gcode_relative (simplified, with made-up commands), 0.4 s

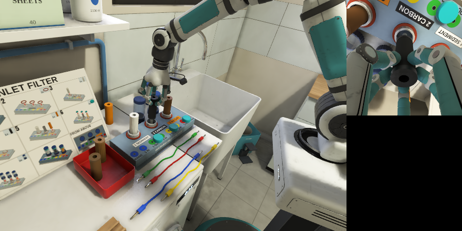R 631 -81 169, 8 0 -100, 68 73 6, 28, tips 0 -22 145, 20 -7 145, 13 17 145, -13 17 145, -21 -7 145. Base. Camera 350 576 599, 23 -79 -57, -92 -36 14

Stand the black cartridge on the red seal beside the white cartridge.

G91 G1 X-3.4 Y-0.4 Z-29.8 A0.0 B0.0 C0.0 S12.8
